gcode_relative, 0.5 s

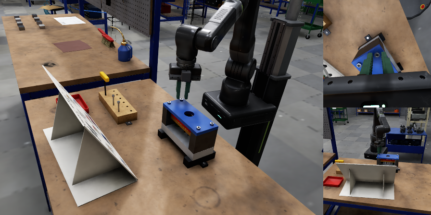R 460 175 171, -1 0 -100, -94 34 1, 19. Base. Camera 881 934 624, -35 -78 -51, -93 37 6

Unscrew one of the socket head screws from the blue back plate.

G91 G1 X-0.4 Y0.1 Z-9.5 A0.0 B0.0 C0.0 S8.4
